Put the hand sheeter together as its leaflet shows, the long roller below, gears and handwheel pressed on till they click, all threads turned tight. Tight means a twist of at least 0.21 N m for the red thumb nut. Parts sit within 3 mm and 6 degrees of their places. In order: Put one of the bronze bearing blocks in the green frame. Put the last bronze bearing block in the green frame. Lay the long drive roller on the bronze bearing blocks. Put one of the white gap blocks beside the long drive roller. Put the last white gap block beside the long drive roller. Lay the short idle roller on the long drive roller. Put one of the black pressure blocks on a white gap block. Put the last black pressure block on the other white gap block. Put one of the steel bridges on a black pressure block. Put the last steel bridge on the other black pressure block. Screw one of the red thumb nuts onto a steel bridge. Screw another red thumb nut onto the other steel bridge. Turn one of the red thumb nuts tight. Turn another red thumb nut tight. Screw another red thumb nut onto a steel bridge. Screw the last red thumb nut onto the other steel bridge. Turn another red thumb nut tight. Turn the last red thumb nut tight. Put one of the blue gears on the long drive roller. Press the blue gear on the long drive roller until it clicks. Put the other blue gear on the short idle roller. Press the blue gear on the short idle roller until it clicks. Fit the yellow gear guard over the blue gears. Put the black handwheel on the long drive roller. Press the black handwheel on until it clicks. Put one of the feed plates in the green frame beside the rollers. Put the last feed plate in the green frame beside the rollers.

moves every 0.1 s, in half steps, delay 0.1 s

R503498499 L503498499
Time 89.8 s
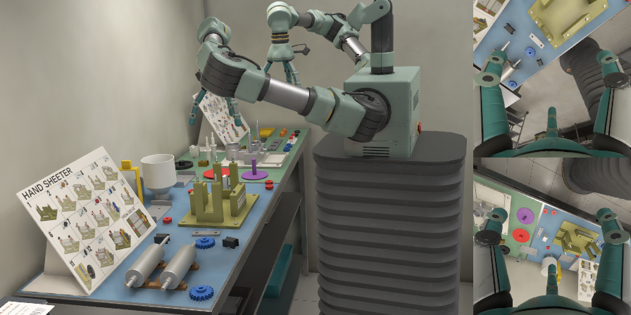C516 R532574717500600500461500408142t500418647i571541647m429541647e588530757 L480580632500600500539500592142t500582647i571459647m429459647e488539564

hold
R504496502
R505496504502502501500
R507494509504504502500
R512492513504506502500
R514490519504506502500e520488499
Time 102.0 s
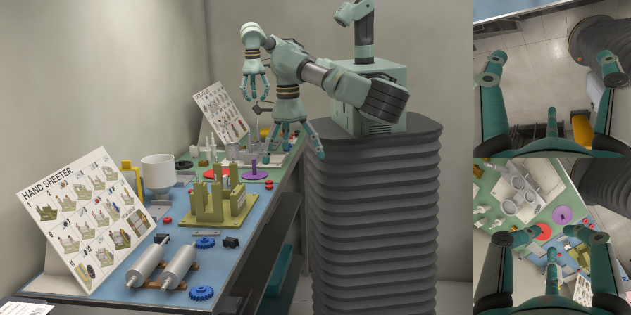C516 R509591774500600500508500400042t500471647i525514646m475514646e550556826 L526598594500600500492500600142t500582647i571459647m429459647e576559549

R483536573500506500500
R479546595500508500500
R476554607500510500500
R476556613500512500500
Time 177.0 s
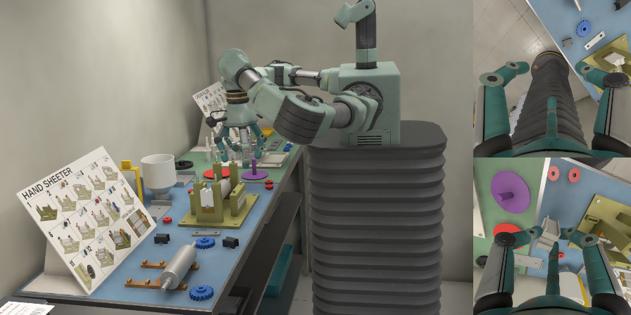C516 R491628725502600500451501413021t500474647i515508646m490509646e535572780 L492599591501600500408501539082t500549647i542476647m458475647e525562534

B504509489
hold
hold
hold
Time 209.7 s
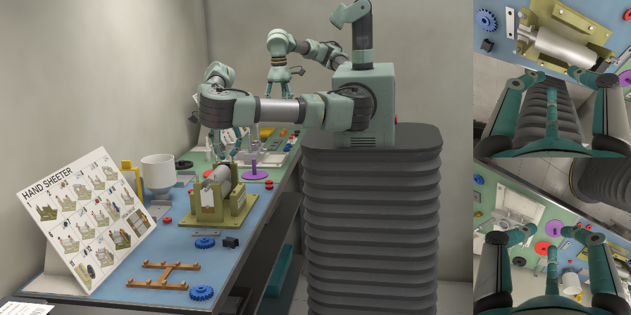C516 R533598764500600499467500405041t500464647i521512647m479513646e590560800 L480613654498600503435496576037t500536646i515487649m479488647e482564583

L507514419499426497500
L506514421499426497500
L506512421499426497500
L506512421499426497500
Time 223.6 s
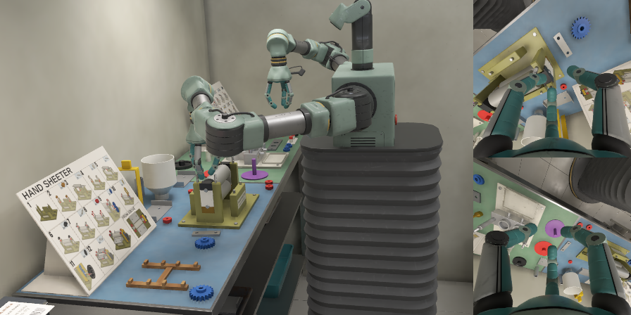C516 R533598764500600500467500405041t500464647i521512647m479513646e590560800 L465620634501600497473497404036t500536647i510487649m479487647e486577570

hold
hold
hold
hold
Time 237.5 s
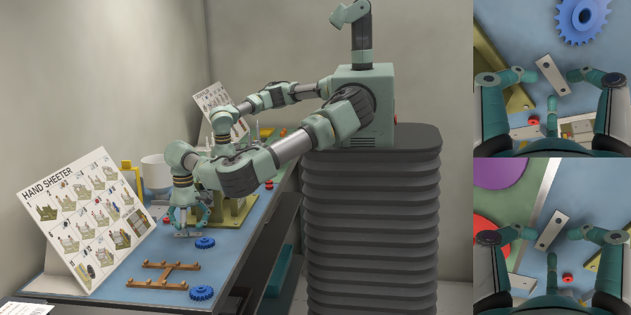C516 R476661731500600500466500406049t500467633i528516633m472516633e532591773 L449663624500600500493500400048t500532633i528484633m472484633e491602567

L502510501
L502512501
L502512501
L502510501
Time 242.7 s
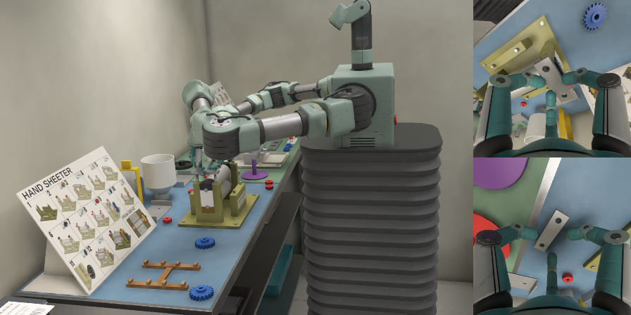C516 R476661731500600500466500406049t500467633i528516633m472516633e532591773 L465623642501600500475501403025t500525632i515489631m485489631e483580576

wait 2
L502498501
L504502502
L506506502
L506508500
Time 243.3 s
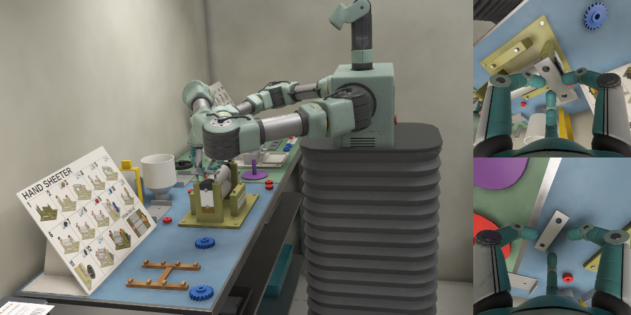C516 R476661731500600500466500406049t500467633i528516633m472516633e532591773 L465624642501600500475501403025t500525633i515489631m485489631e483580576

L504508500
L503508499
L502508501
L503508499
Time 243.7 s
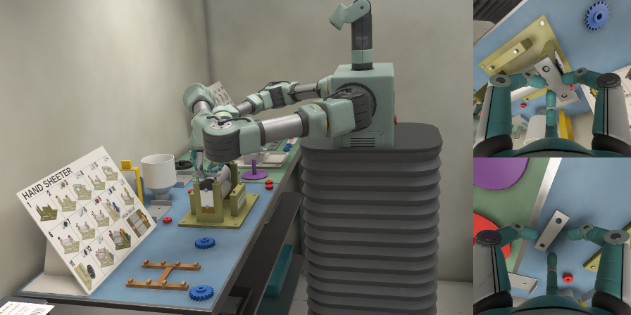C516 R476661731500600500466500406049t500467633i528516633m472516633e532591773 L466626642501600500475501403025t500525633i515489631m485489631e483582576

L503508499
L503508499
L502508501
L504508502
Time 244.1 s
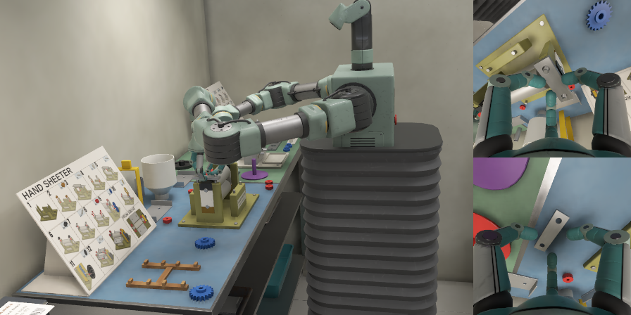C516 R476661731500600500466500406049t500467633i528516633m472516633e532591773 L466628642501600500475501403025t500525633i515489631m485489631e484583576

L504508502
L504508500
L503508499
L503510499
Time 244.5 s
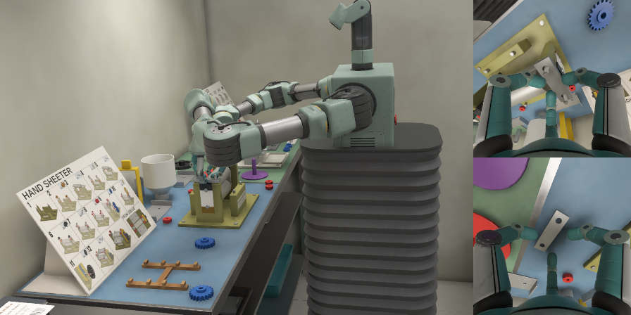C516 R476661731500600500466500406049t500467633i528516633m472516633e532591773 L466630642501600500475501403025t500525633i515489631m485489631e484584576

hold
L503496499
hold
hold
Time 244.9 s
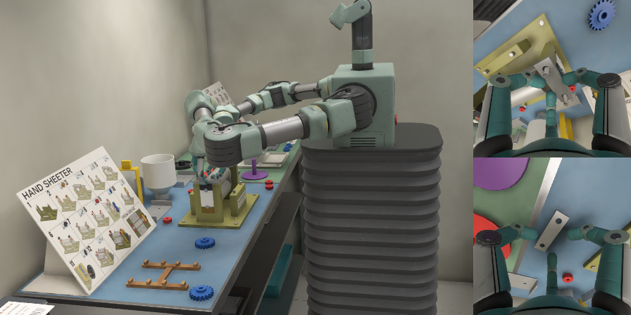C516 R476661731500600500466500406049t500467633i528516633m472516633e532591773 L466630642501600500475501403025t500525632i515489631m485489631e484585576

hold
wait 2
L502498501i499504499m501504499
Lt500497499i500502500m500502500
Lt500501500i501500500m499500500
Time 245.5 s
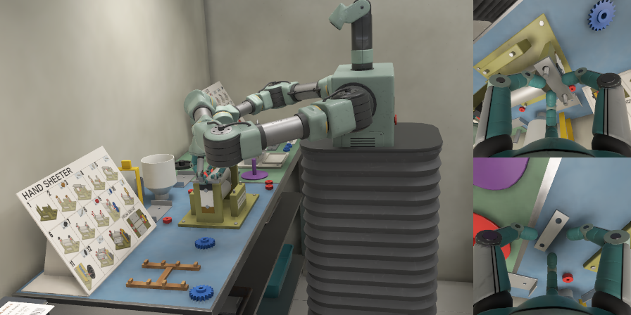C516 R476661731500600500466500406049t500467633i528516633m472516633e532591773 L466630642501600500475501403026t500525632i515489631m485489631e484585576

L503498499t500502500i502499500m498499500
Lt500503500i503498500m497499500
Lt500504500i504498500m496498500
Lt500507501i510495501m490495501
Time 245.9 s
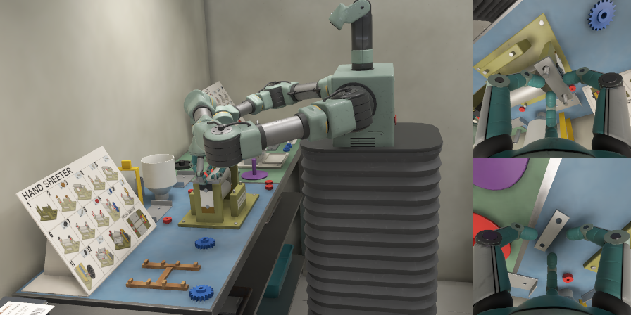C516 R476661731500600500466500406049t500467633i528516633m472516633e532591773 L466630642501600500475501403029t500527633i517488631m483488631e484585576

Lt500505500
Lt500502500i507497501m492497501
Li504499501m496499501
hold
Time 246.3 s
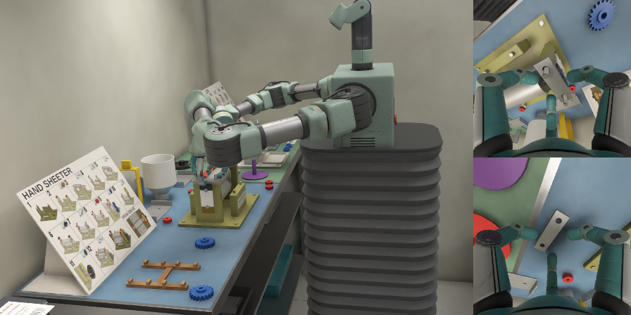C516 R476661731500600500466500406049t500467633i528516633m472516633e532591773 L466630642501600500475501403047t500533633i526484632m474484632e484585576

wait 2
R503502499
R503506499
R503510499500502500500
R503508499
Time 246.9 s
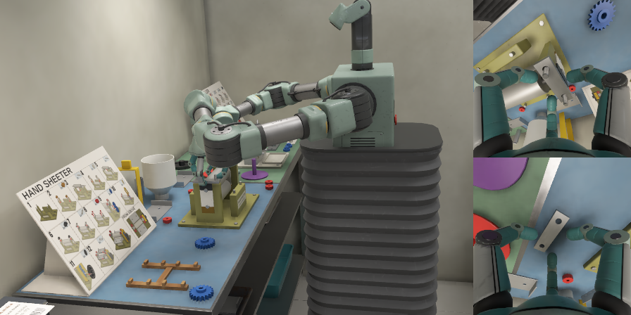C516 R476661731500600500466500406049t500467633i528516633m472516633e532591772 L466630642501600500475501403049t500533633i528484633m472484633e484585576

R503508499
R501508498
R503508499
R503508499
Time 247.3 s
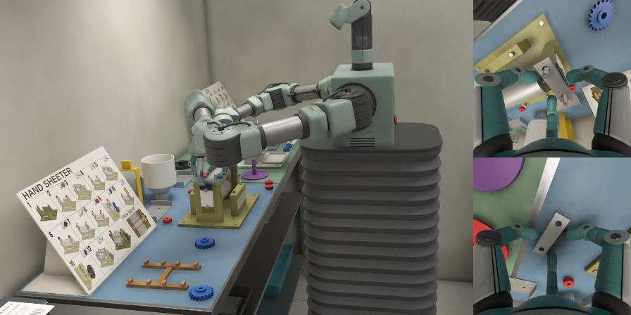C516 R476663731500600500465500406049t500467633i528516633m472516633e532592772 L466630642501600500475501403049t500533633i528484633m472484633e484585576

R502510501
R502510501
R503508499
R503498499
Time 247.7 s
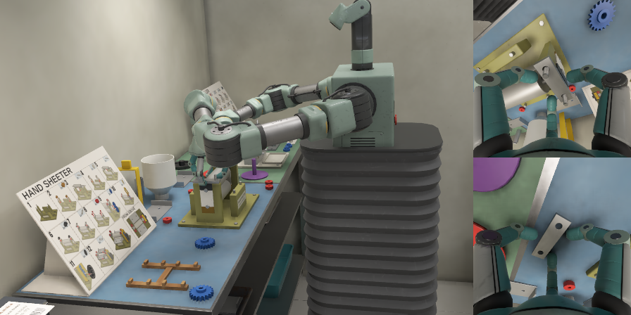C516 R476666730500600500465500406049t500467633i528516633m472516633e532594772 L466630642501600500475501403049t500533633i528484633m472484633e484585576

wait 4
Rm500501501
Rt500501500i499500500m501500500
Rt500509500i492495500m508496500
Rt500512500i490494500m510494500
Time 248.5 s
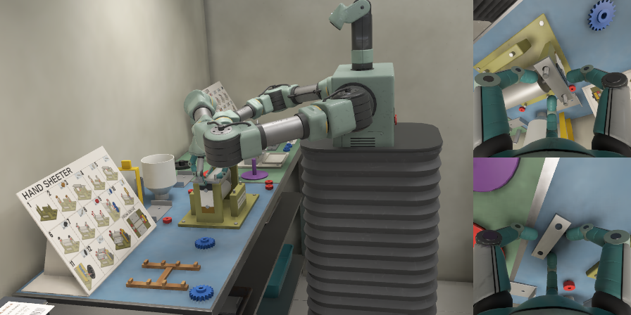C516 R476666730500600500465500406048t500468633i528516633m472516633e532594772 L466630642501600500475501403049t500533633i528484633m472484633e484585576

Ri489494500m511494500
Rt500501500i495497500m505497500
Rt500501499i499499499m501499499
Rt500503497i498497497m502497497
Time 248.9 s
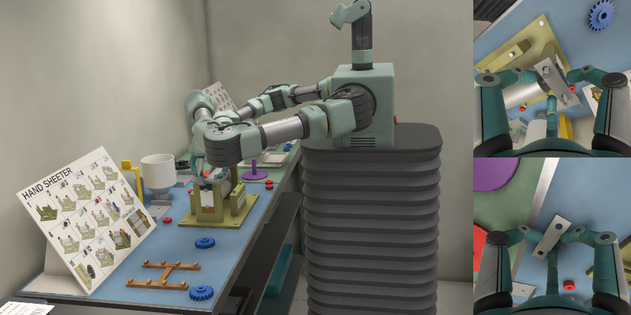C516 R476666730500600500465500406030t500475634i519512634m481512634e532594772 L466630642501600500475501403049t500533633i528484633m472484633e484585576

Rt500506497i495496496m505496496
R502500501t500507496i493495495m507495495
Rm506495496
R503500499t500506497i496495497m504495497
